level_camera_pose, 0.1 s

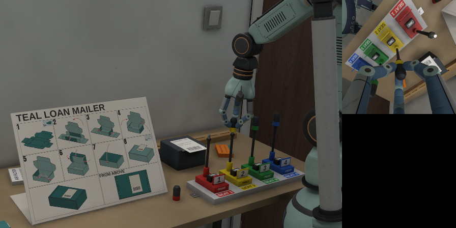R 224 503 1535, -7 100 4, -79 -8 61, 15, tips 0 -13 145, 15 8 145, -14 8 145. Base. Camera 702, 2 30 95, 100 -5 0
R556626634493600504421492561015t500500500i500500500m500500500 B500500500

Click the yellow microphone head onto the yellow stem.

R556627634493600504421492561000t500519489i472485480m528486481
